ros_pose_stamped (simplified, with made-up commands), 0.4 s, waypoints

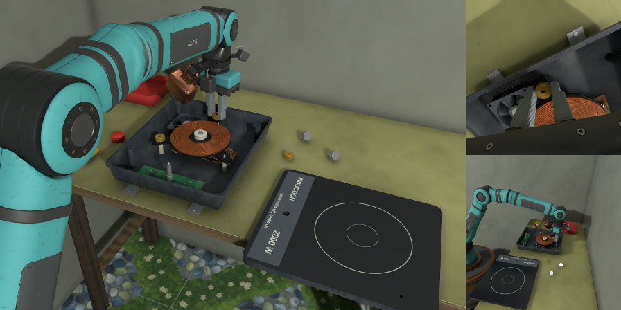R 835 346 55, 0 0 -100, 17 -99 0, 23. Base. Camera 175 -365 639, 57 56 -59, 71 -70 1
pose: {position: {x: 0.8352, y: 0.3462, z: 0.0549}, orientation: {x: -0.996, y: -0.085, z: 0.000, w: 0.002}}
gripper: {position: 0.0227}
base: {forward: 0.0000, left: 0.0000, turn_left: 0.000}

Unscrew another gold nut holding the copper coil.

pose: {position: {x: 0.8359, y: 0.3463, z: 0.0541}, orientation: {x: -0.995, y: -0.096, z: 0.001, w: 0.001}}
gripper: {position: 0.0327}
